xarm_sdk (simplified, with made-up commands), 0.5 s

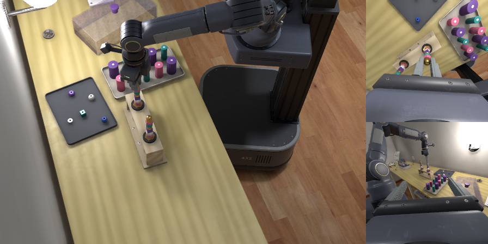R 268 -78 301, 33 94 -10, 94 -33 -6, 110. L 454 466 204, 0 -1 -100, -28 -96 1, 17. Base. Camera 289 1452 1537, 1 -54 -84, -100 -6 3
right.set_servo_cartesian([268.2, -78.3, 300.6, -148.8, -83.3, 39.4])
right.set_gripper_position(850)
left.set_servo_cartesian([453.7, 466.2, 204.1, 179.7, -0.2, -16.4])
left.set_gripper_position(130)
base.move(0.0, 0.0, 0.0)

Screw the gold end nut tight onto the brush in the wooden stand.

right.set_servo_cartesian([268.2, -78.4, 300.7, -149.0, -83.4, 39.6])
left.set_servo_cartesian([453.7, 466.2, 204.1, 179.8, 0.0, -76.4])
left.set_gripper_position(84)
